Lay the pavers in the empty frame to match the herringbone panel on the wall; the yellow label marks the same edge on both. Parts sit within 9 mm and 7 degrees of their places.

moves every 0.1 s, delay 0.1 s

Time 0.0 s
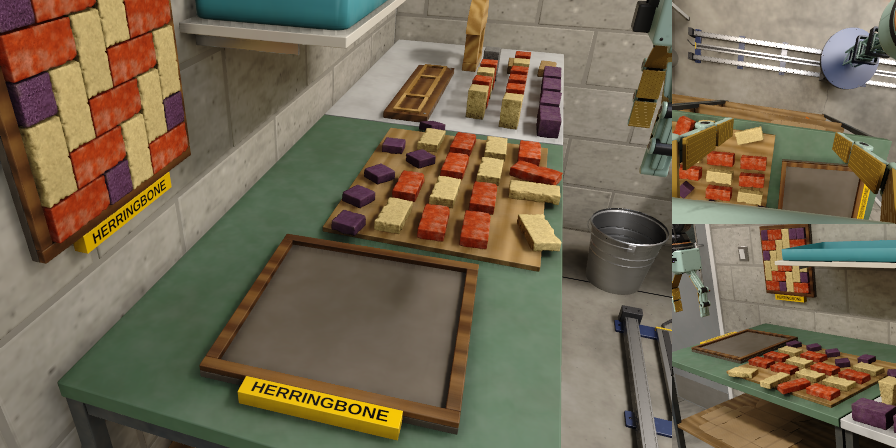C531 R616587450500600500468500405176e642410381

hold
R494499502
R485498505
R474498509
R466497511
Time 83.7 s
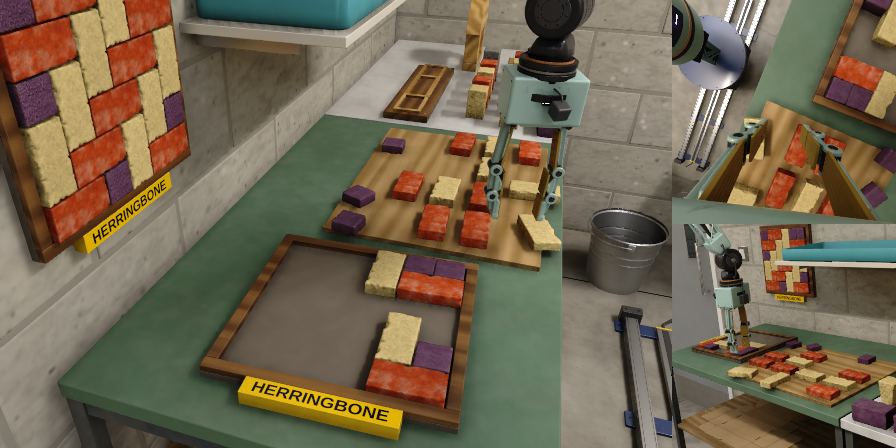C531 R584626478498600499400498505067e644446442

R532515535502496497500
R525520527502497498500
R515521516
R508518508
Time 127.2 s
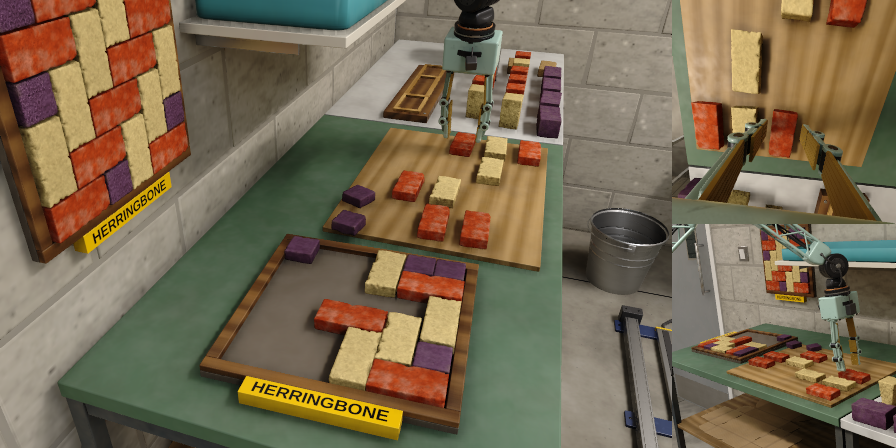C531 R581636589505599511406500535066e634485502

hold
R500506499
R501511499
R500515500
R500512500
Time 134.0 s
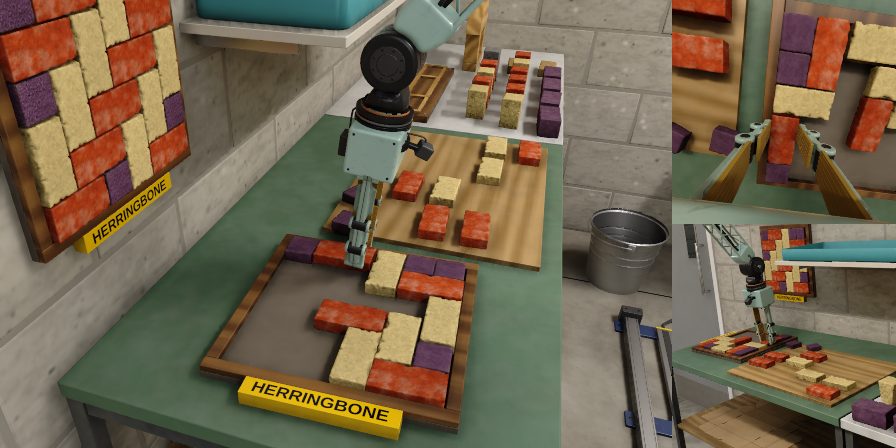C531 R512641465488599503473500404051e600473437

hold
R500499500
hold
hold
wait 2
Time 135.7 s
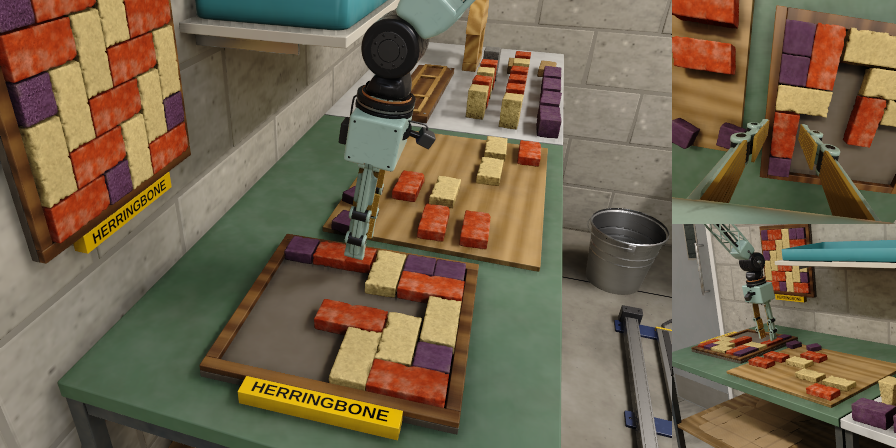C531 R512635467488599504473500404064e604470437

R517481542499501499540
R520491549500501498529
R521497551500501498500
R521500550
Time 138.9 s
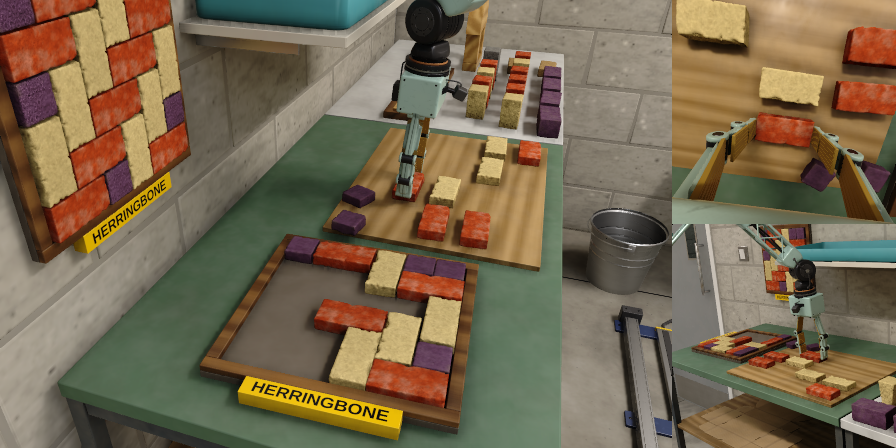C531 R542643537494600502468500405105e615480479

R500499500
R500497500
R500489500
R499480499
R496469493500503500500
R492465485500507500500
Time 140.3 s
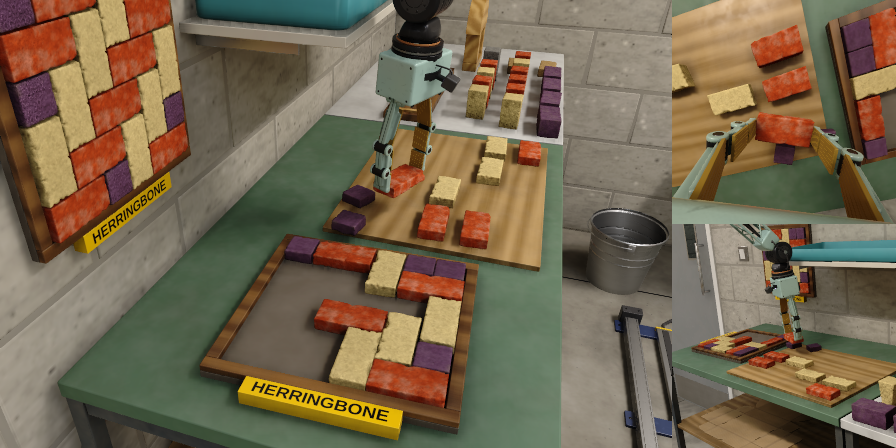C531 R533626508495600506431501428105e615468456

R491500454498518500500
R490499455498518500500
R488499455499519500500
R485499457499519500500
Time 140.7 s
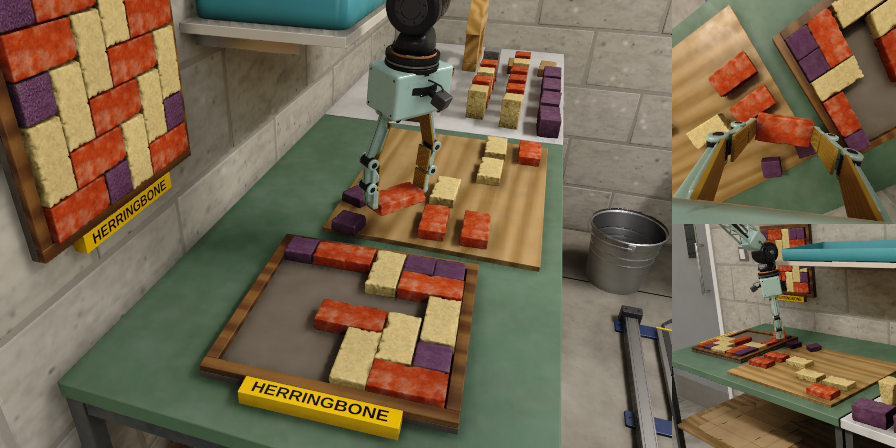C531 R529626490497600507414501449105e613465446

R481500458499518500500
R478500460499518500500
R473500463499518501500
R469500467499519501500
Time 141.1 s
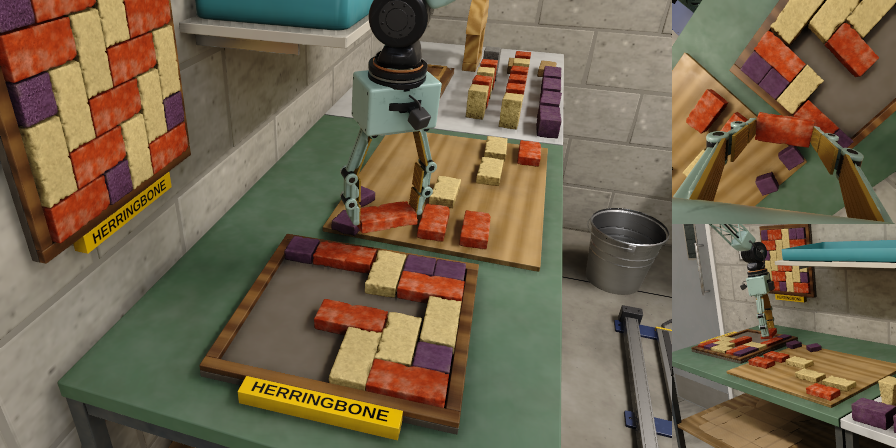C531 R522626472499600508404501473105e608466436

R464500473499519501500
R460501478499518501500
R457503483499518501500
R457507487500518501500
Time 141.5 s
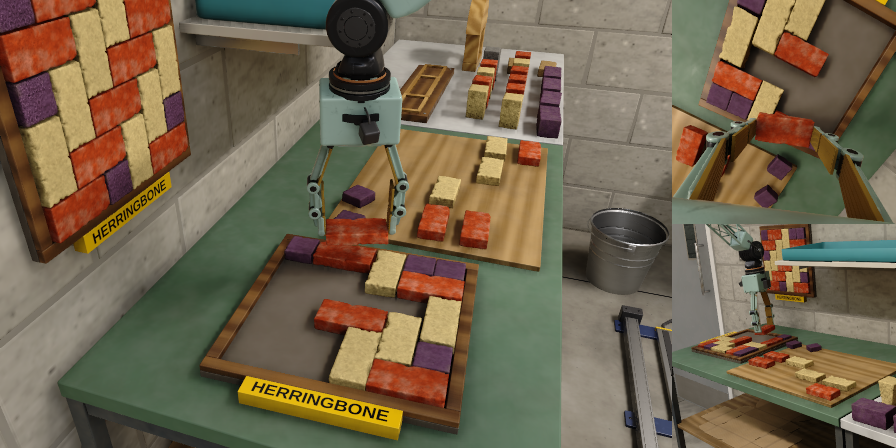C531 R508626461502600508400502500105e599473430

R462514492500516502500
R469519495500512502500
R479518498500508503500
R489515499500504502500
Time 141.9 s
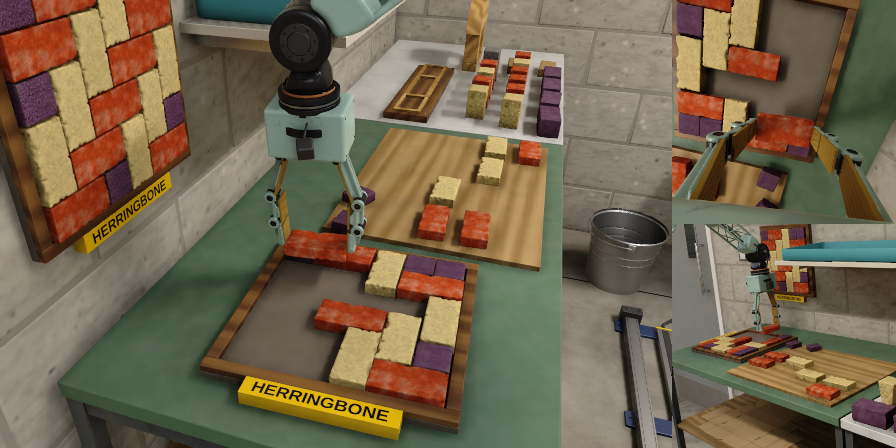C531 R492631456504600507403502523105e586485429

R497509500
hold
R500500501500500501500
hold
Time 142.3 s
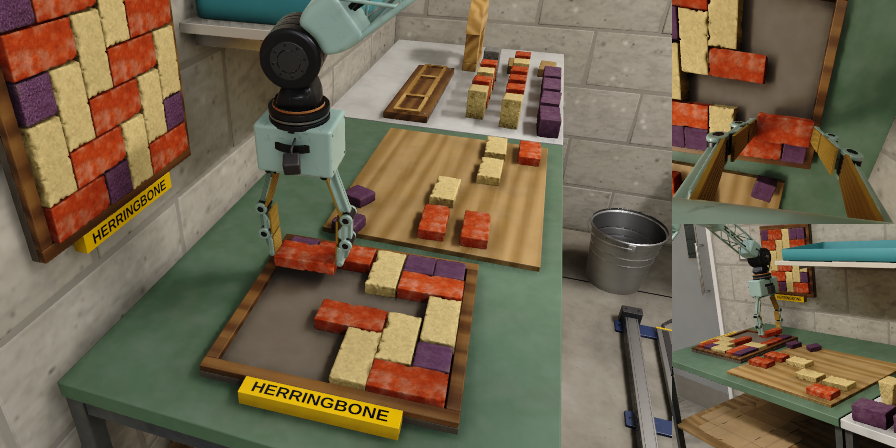C531 R489636456503600507404501527105e584488429

hold
R501499500
hold
hold
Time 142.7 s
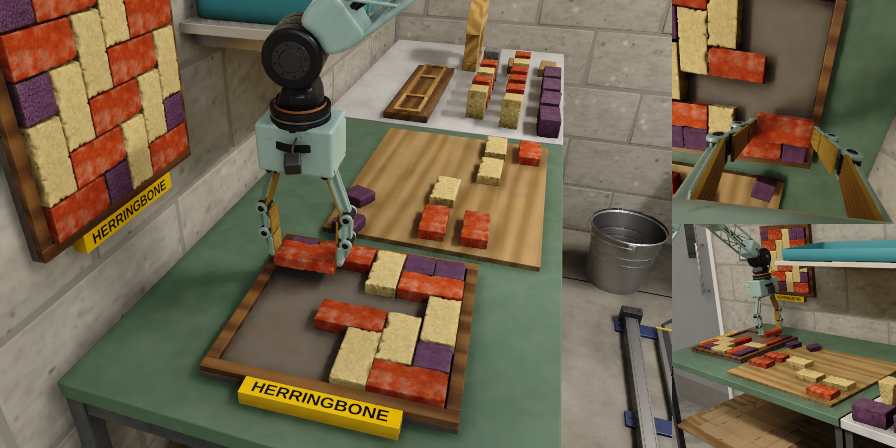C531 R489636456502600507404500527105e584488429

R500502500
R500505500
R500511500
R500515501
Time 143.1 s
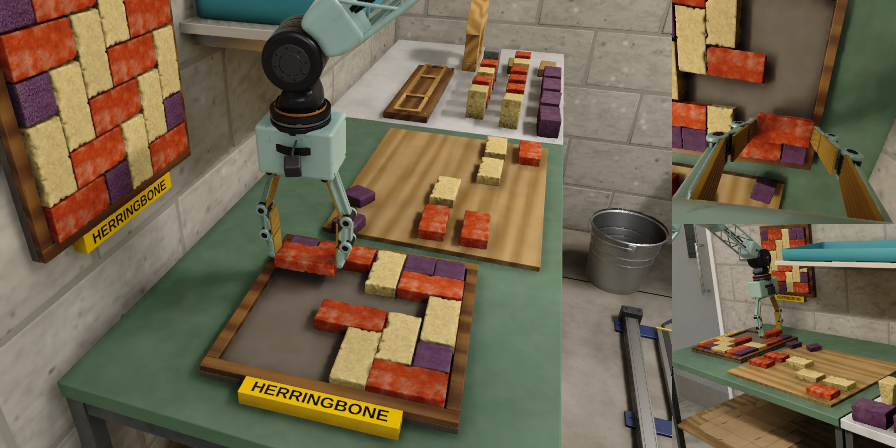C531 R489638456502600507404500527105e584488429

R499514503
R498508504
R498503503
R499502501
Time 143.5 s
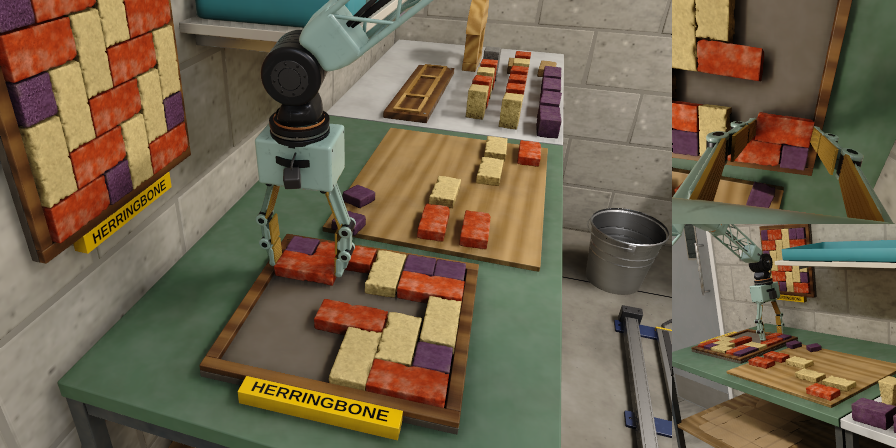C531 R488642457502600507404501527105e581491430

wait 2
R500500500
hold
R500500500500500500510
R500500500500500500508
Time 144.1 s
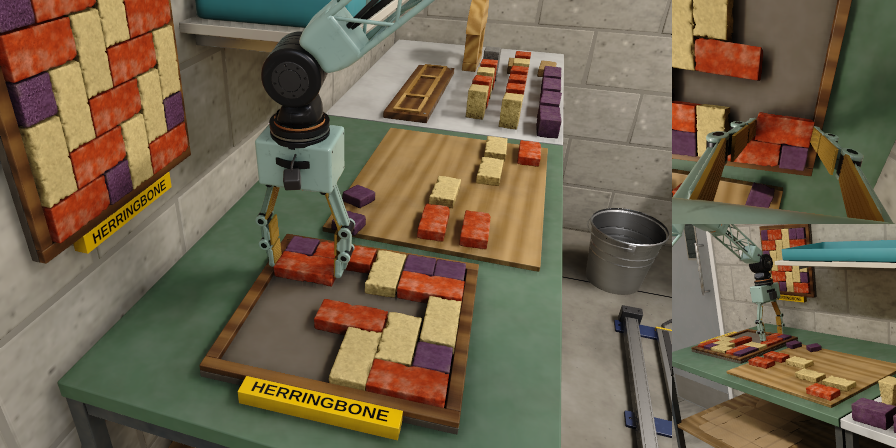C531 R488643458502600507404500527105e581492430

hold
hold
R500499500
R501490500
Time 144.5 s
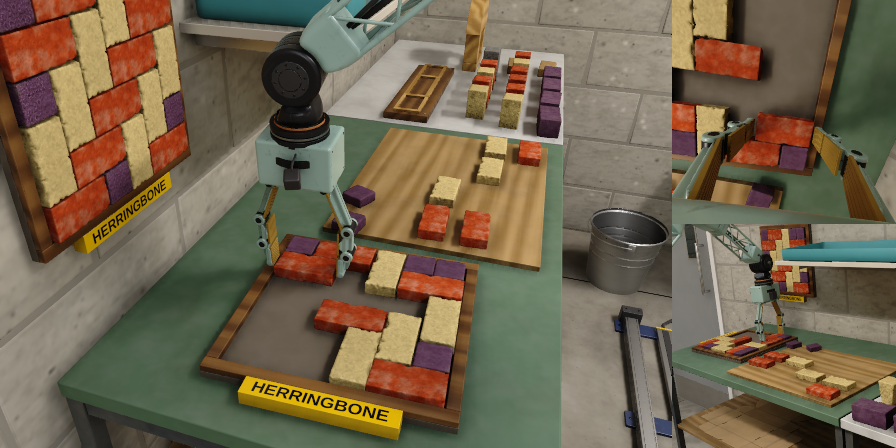C531 R488643458502600507404500527114e581491431

R503479500500500500460
R512468501500500500460
R522466501500500500461
R537470504499501500500
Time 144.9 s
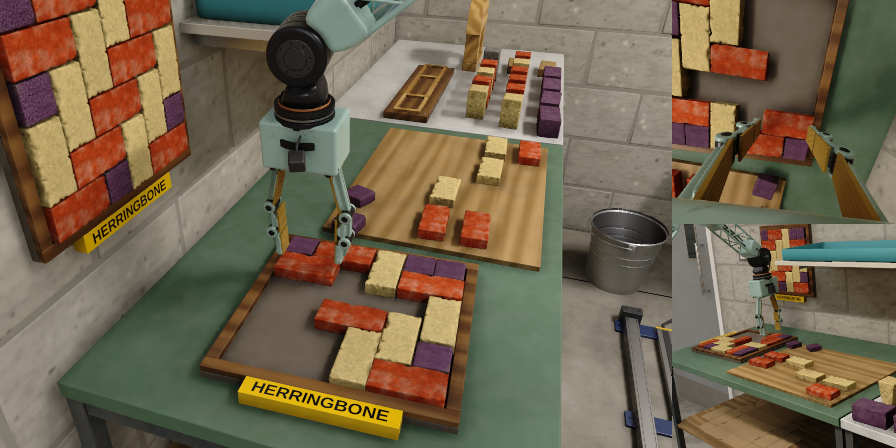C531 R491634458502600507404500527083e585487430

R548478506
R555490512
R556496515499500499500
R554500522
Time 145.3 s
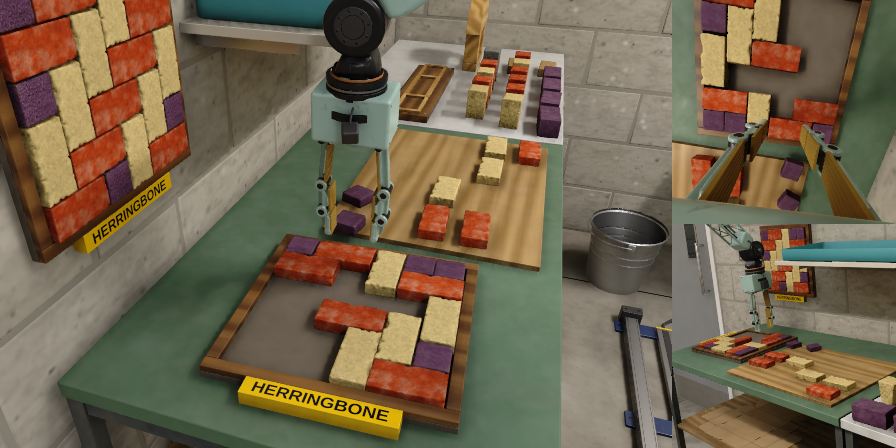C531 R511626461500600506404498528066e600472431

R552500526498501498500
R549500532
R547500537
R543500540499501498500
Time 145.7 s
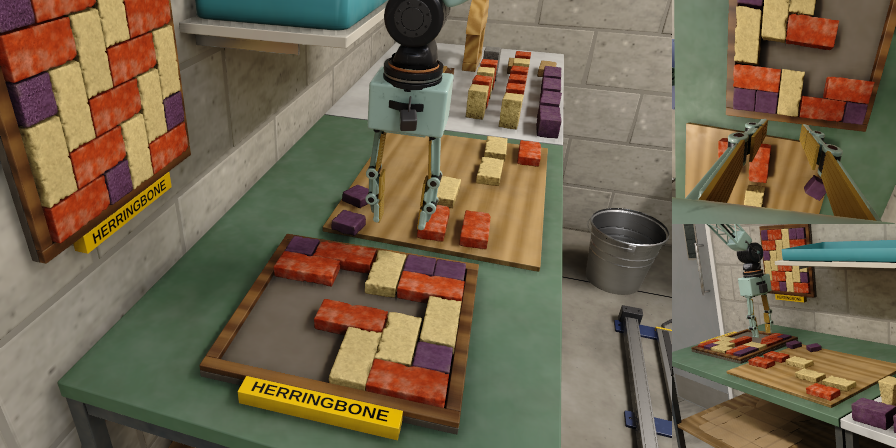C531 R532626472500600504404498529066e612463437

R540500543
R537501546
R535500547
R533500549500501499500
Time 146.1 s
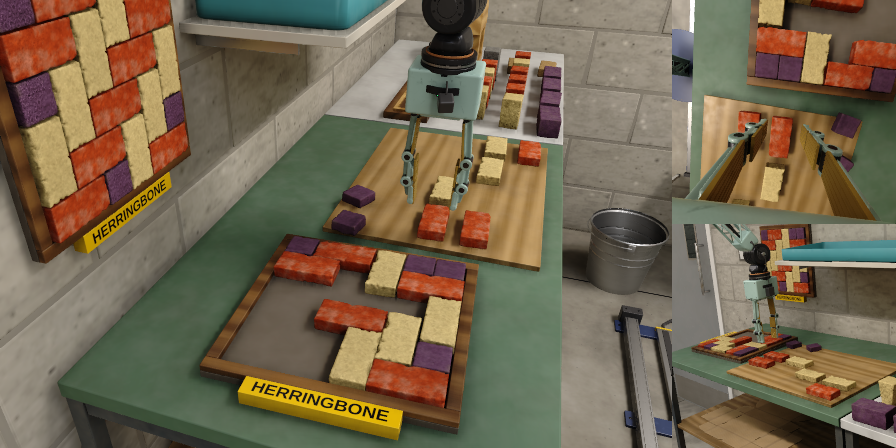C531 R548626490500600503404499529066e621459446

R531500550
R530500551500501499500
R530500551
R530500551
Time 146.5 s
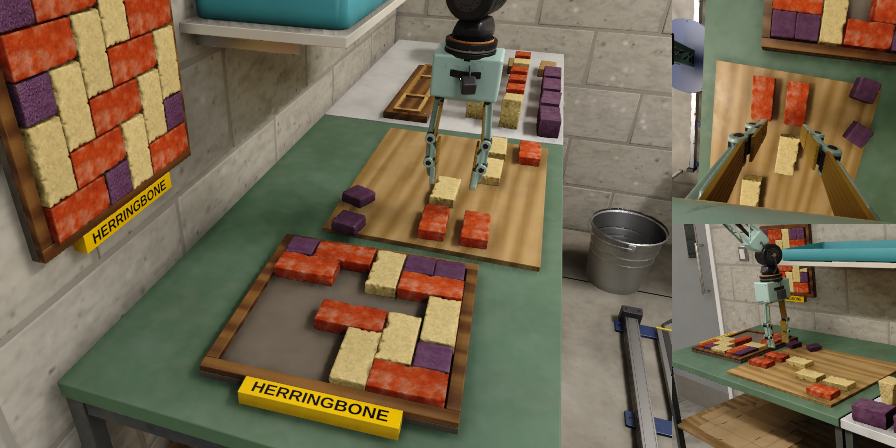C531 R561626510500600501405500530066e629459458

R530501551501500499500
R531500550501501499500
R532501549500501499500
R533503547
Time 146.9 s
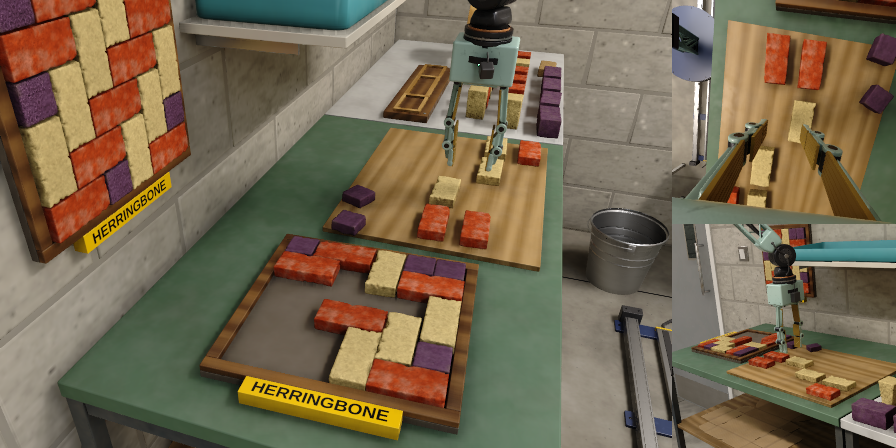C531 R574626531500600500405500531066e635461469

R533508545
R530515537
R525520527501501500500
R516521516
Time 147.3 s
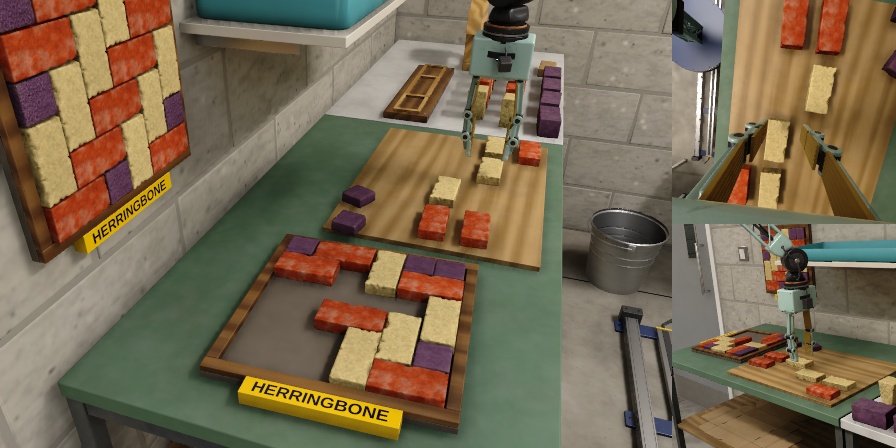C531 R586630548500600499405500531066e641464481

R508516508
R502510502
R500506500
hold
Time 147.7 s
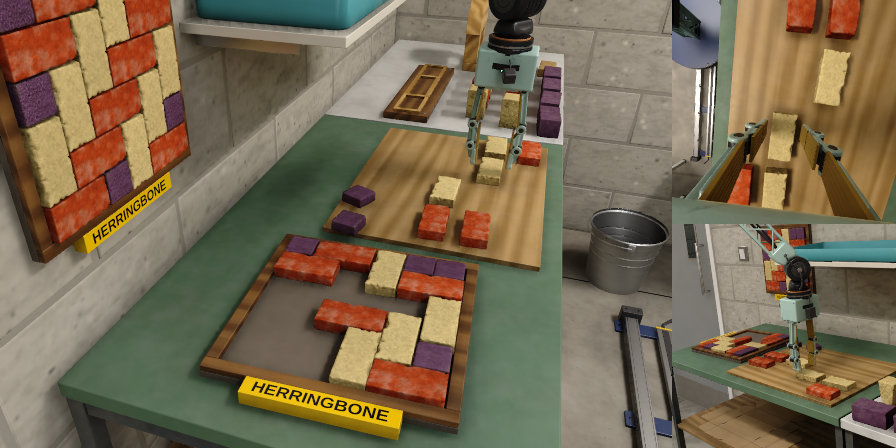C531 R590636551500600499405500532066e641468486

hold
hold
R500506501
R500512501
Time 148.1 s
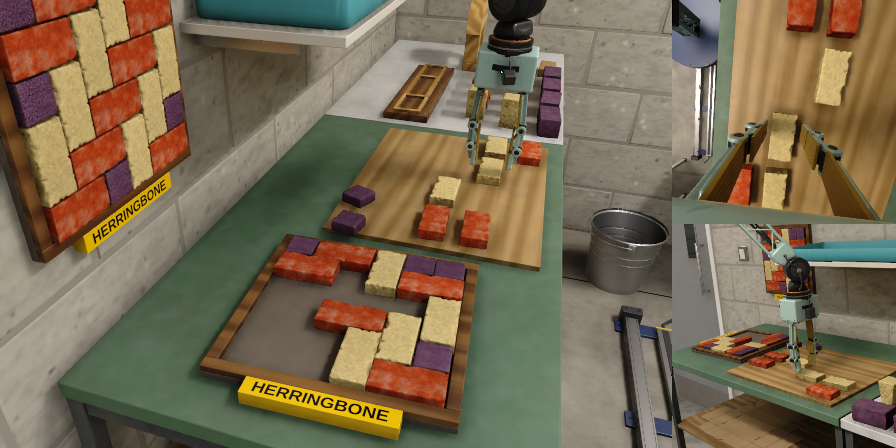C531 R590636551500600500405500532066e641468486

R500515501
R500512500
R500506500501500500500
R500503500
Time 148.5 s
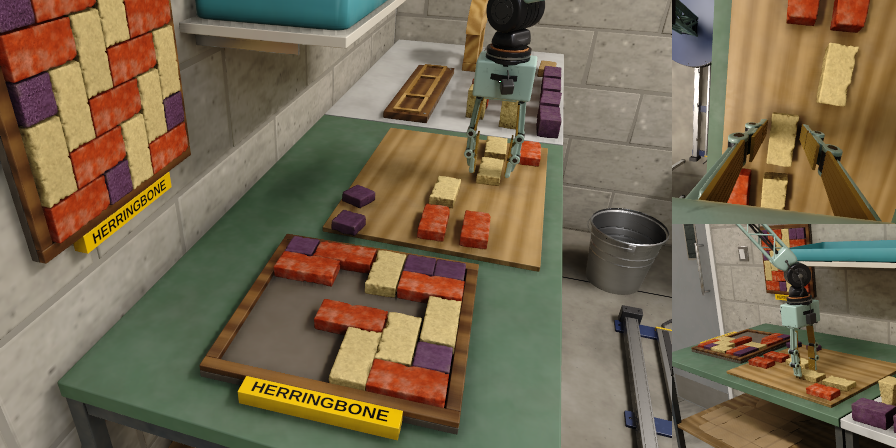C531 R590642551500600500405500532066e639470488

hold
R500500500500500500474
hold
hold
hold
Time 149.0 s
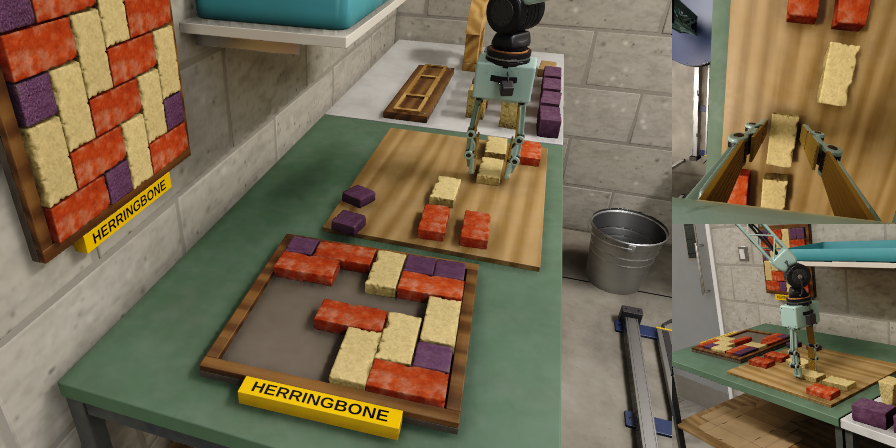C531 R590642551500600500405500532066e639470488

hold
hold
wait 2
R500497500
R500489500
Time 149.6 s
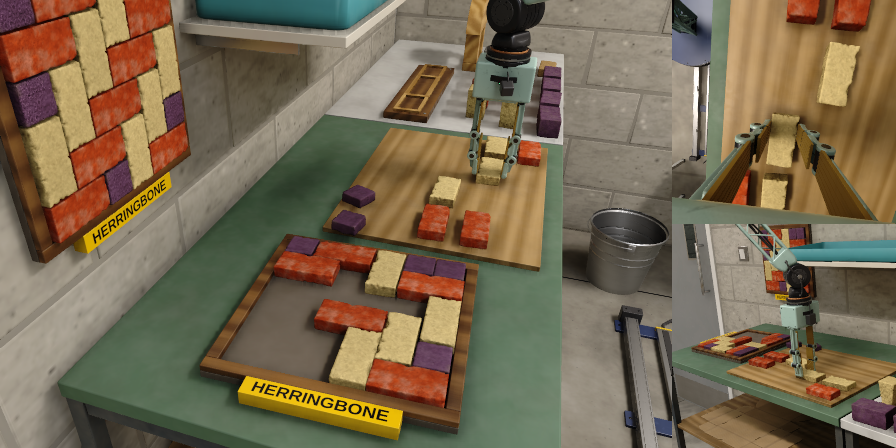C531 R590642551500600500405500532051e639470488

R499480499
R495471493
R488466485
R479471472
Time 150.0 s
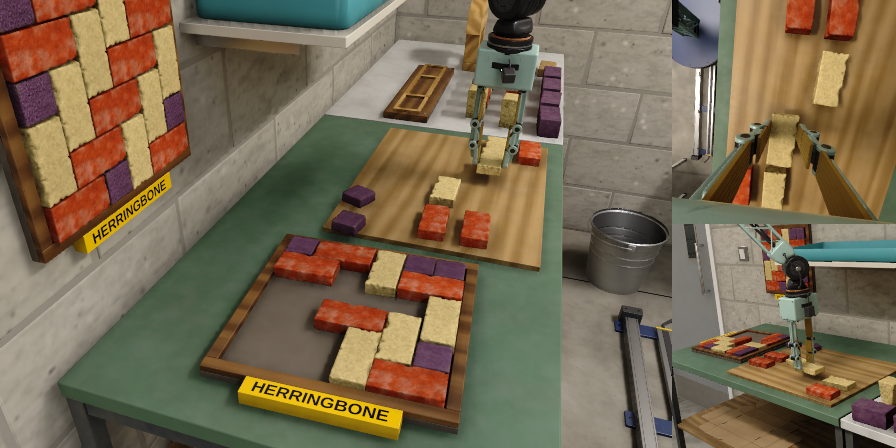C531 R588633549500600500405500532051e641467485

R471480462500499500500
R466492456
R466497455499499500500
R466500455
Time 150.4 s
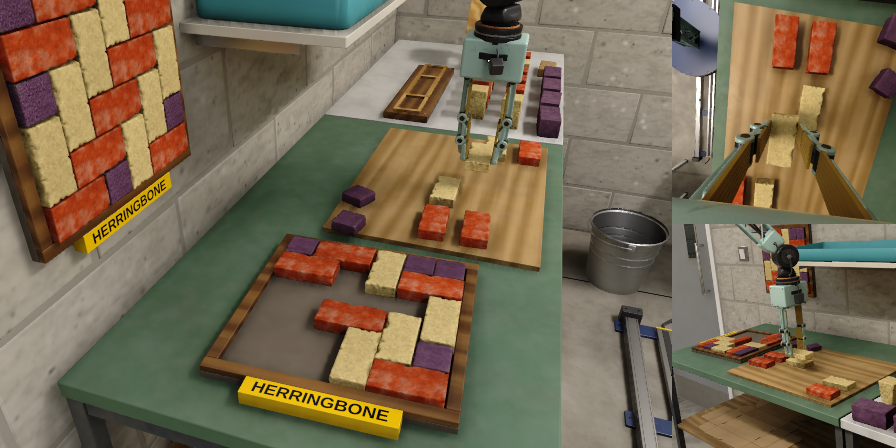C531 R577626534500600502405500531051e638461473

R466500455
R465499455499499501500
R465500455
R466500455
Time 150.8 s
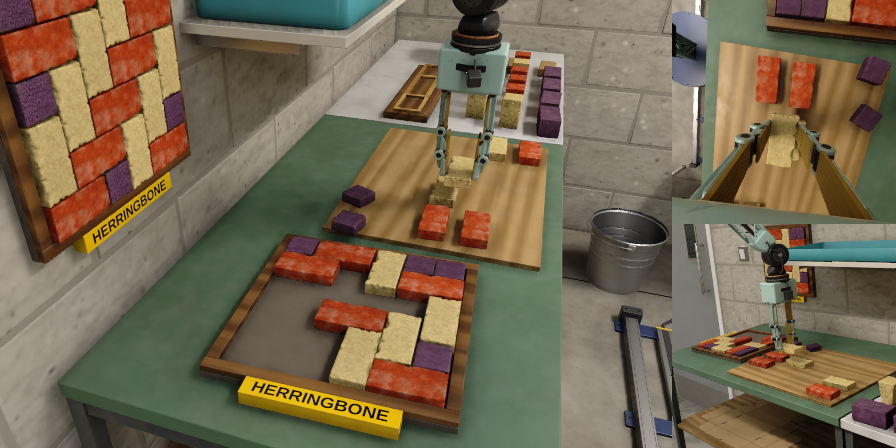C531 R562626515501600502405500530051e631460463

R466500455
R465500455498499501500
R465500455
R466500455
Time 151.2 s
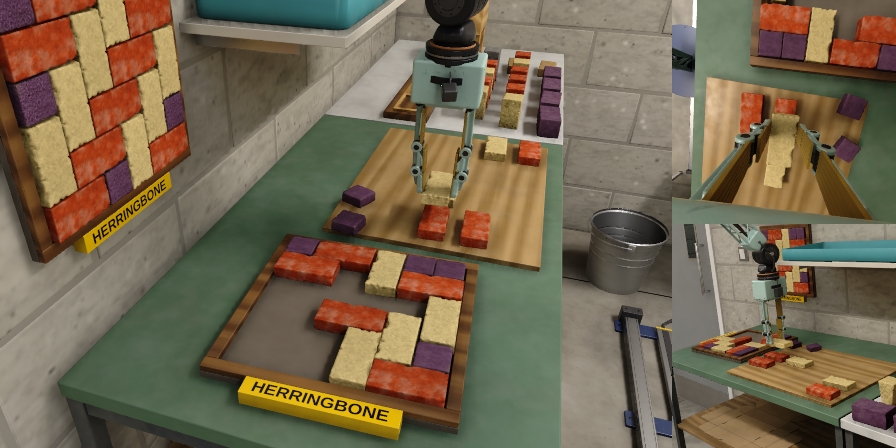C531 R548626497501600501404501530051e623461453

R466500455499499501500
R466500456
R465500456
R465500455
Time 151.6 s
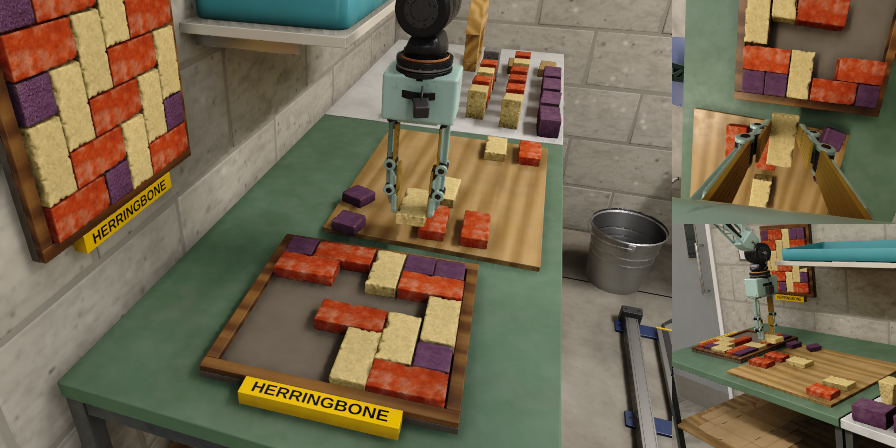C531 R535626478501600501404501529051e615463444

R465500455
R466500455499499501500
R466500456
R466502456
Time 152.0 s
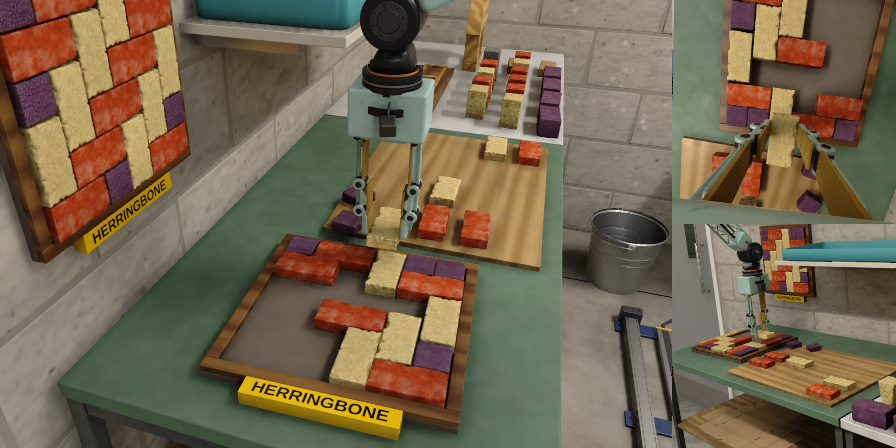C531 R521626460502600501404501528051e607466434

R466506458
R471512463
R477515470499499502500
R485516482
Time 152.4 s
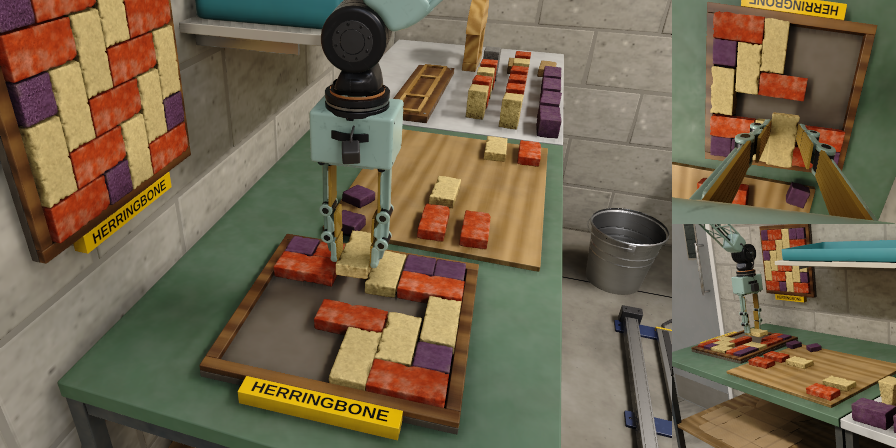C531 R508630443502600501404501528051e598472425

R493514491
R498509498
R500505500
hold
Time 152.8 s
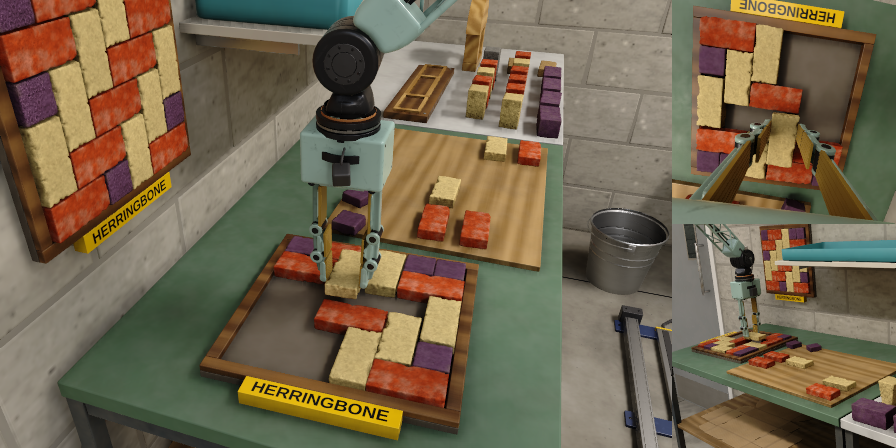C531 R505635439500600500404500527051e594475423

R500500500
hold
hold
hold
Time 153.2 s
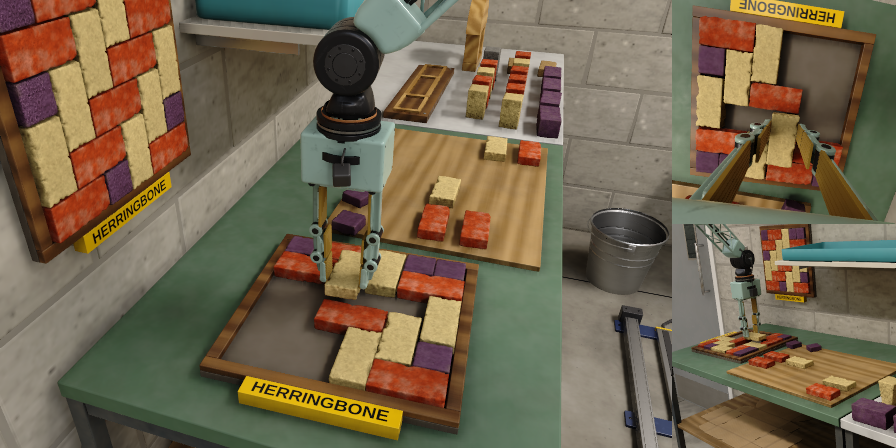C531 R505635439500600500404500527051e594475423

R500501502
R500502503
R500504502
R500504500
R500505500
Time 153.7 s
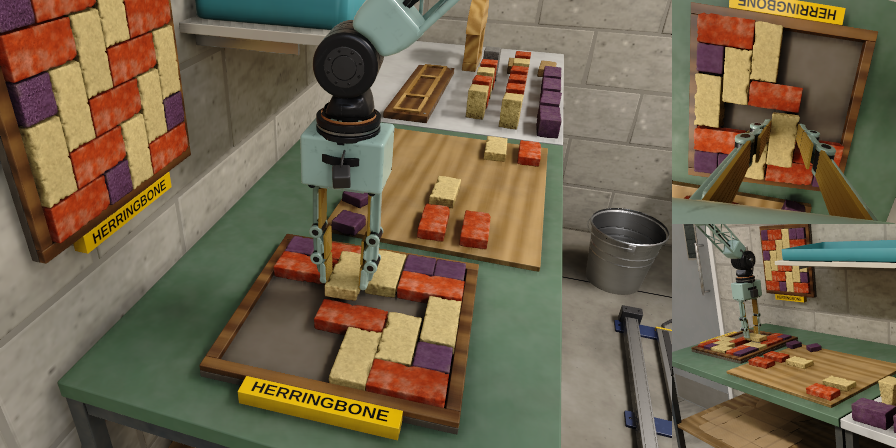C531 R505636440500600500404500527051e594476423

R500505500
R500505500
R500505500
R500506500
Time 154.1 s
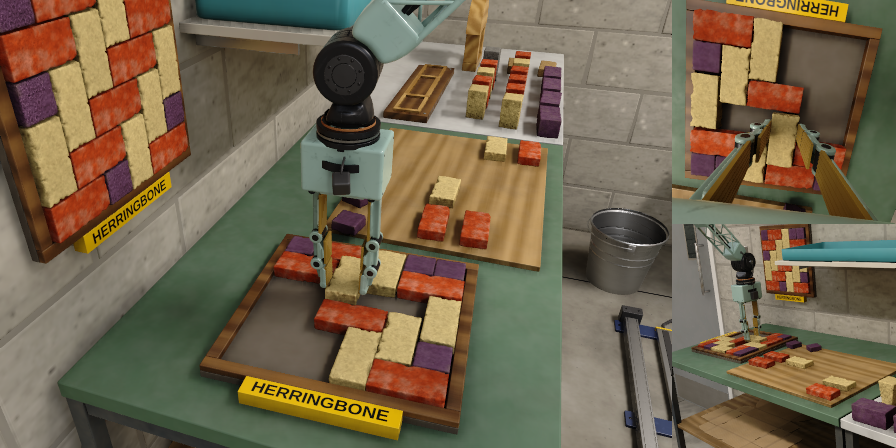C531 R505639440500600500404500527051e593477423

R500506500
R500506500
R500505500
R500504500
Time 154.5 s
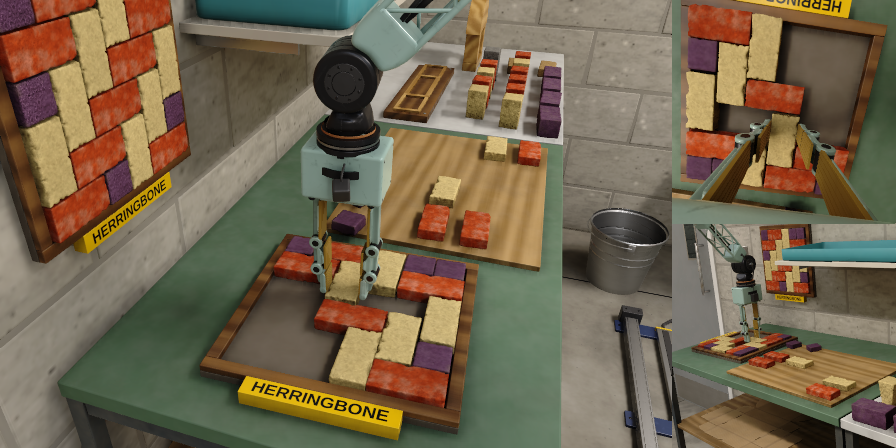C531 R505641440500600500404500527051e592478424

R500502500
hold
R500500500
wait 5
R500500500500500500510
R500500500500500500509
hold
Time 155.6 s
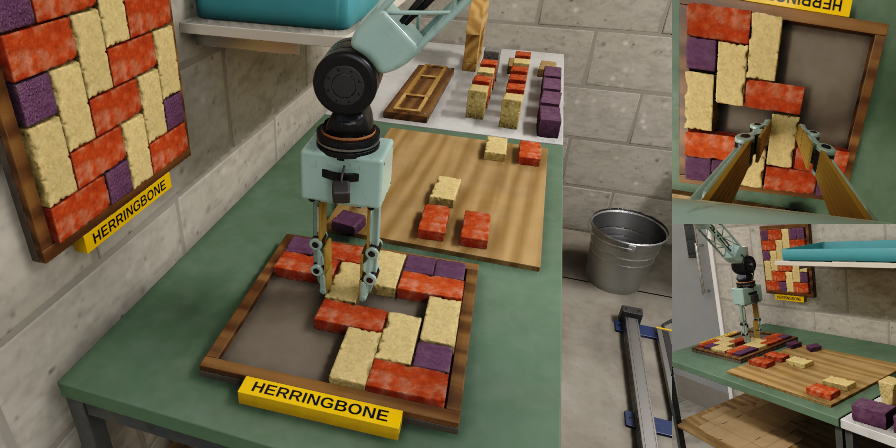C531 R505642440500600500404500527051e591479424

hold
R500498500
R500490500
R501479502500500500506
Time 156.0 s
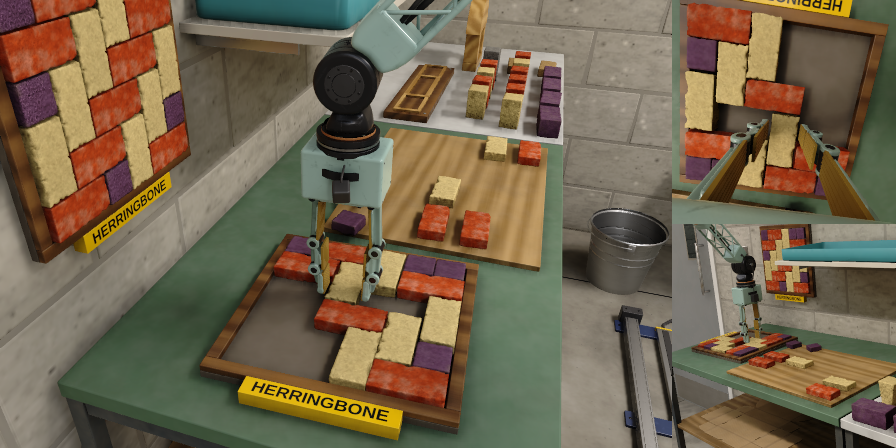C531 R505641440500600500404500527061e591478424

R508470510
R516467520
R526473532
R533482539500500499500
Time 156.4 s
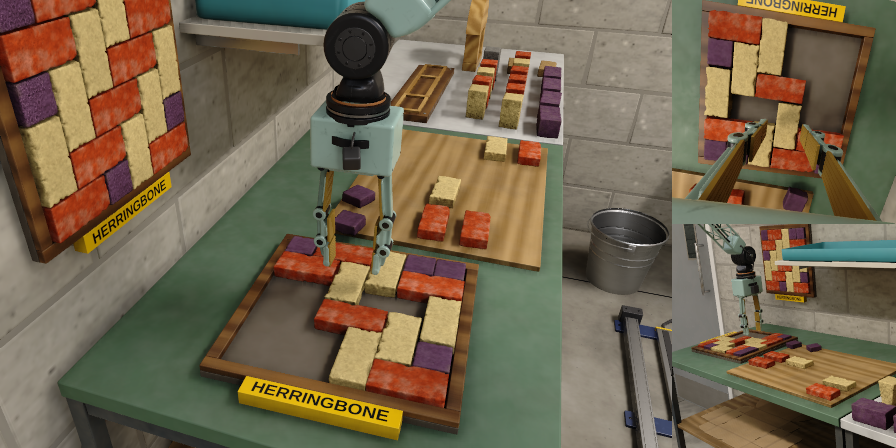C531 R509629445499600500404499527067e598472425

R537492544
R538496545
R538500546
R538501546
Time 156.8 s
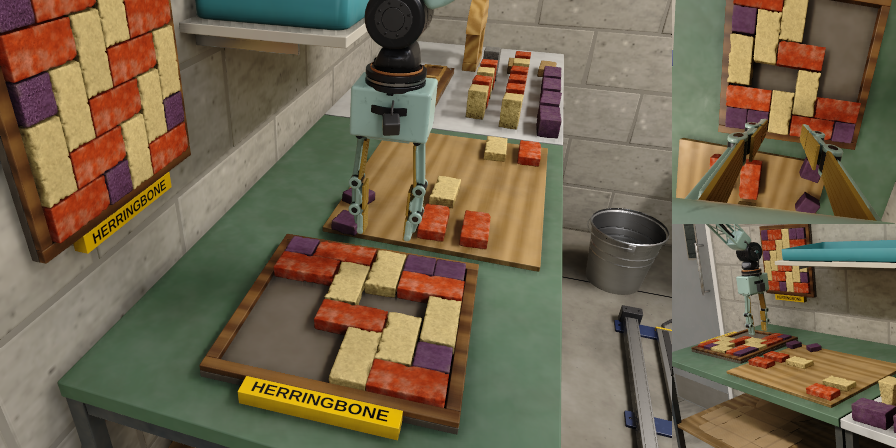C531 R524626463499600500404499527067e608465434

R538500546501501499500
R538500546
R538499546
R538500546501500498500
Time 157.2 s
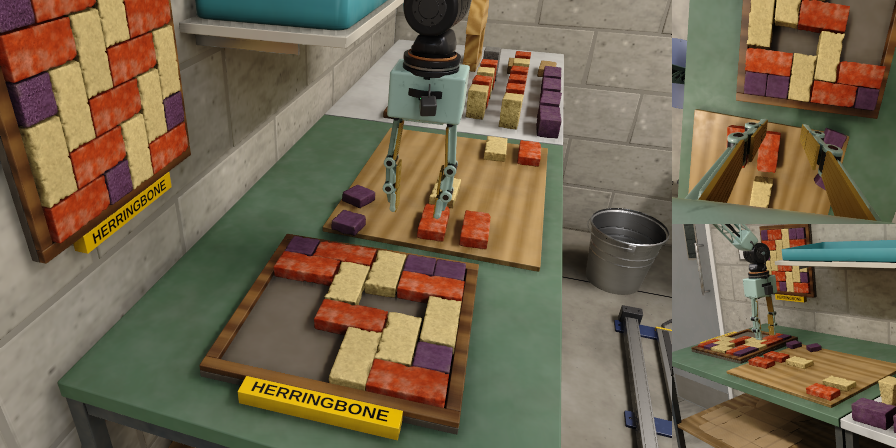C531 R540626482499600499404499528067e617461444

R538501546
R538500546
R538500545
R537500546
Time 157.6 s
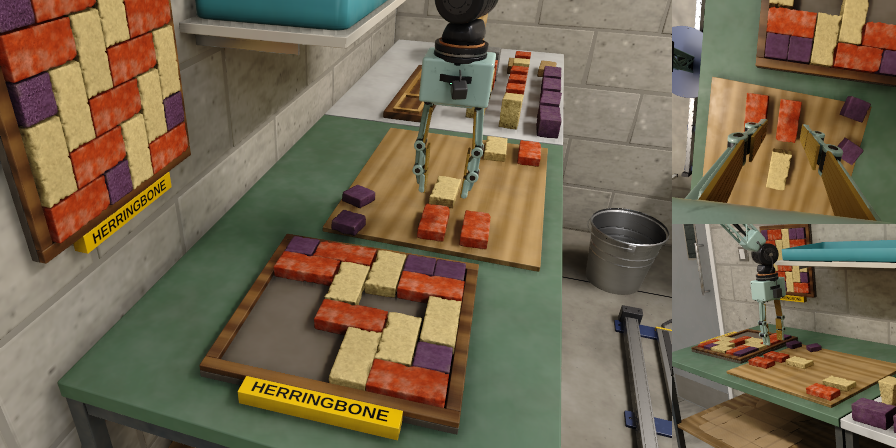C531 R555626501499600499404500528067e626460454

R537500546
R538500547
R538500546502501499500
R537500546
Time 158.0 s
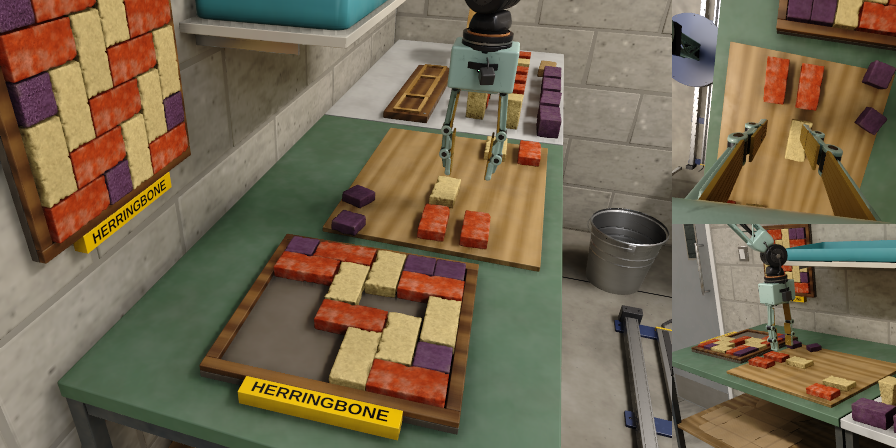C531 R571626519499600499404500528067e634459464

R537500546
R537500547
R538500547
R538499546
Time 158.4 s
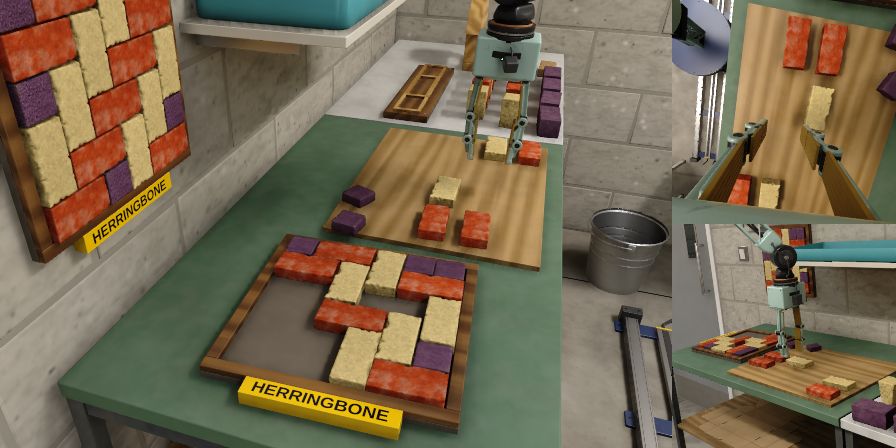C531 R586626538499600499404499529067e642460474

R538500546
R538500546
R538501546
R538501546501501499500
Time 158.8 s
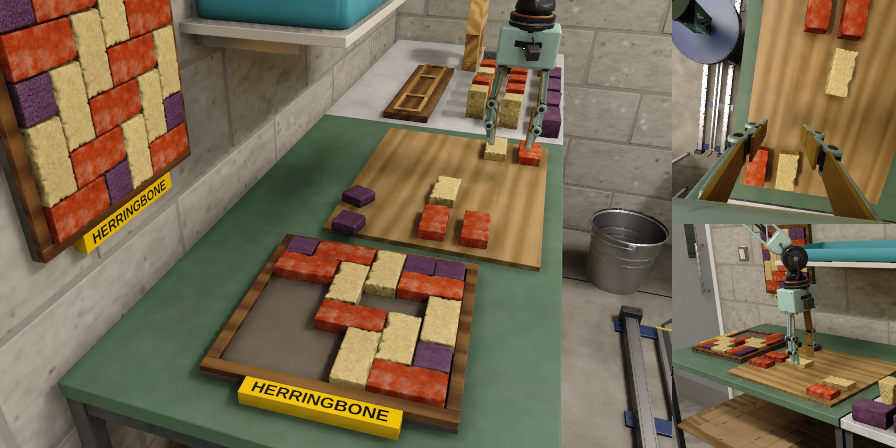C531 R602625557499600499404499529067e650462484

R537503547
R536506545
R531513538
R524518530
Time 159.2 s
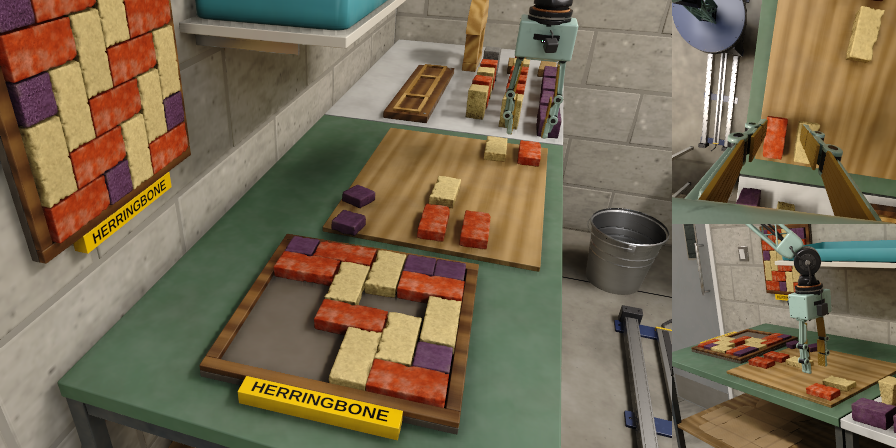C531 R617627575499600498404499530067e658466495

R515520519
R507517510
R502510503
R500506501
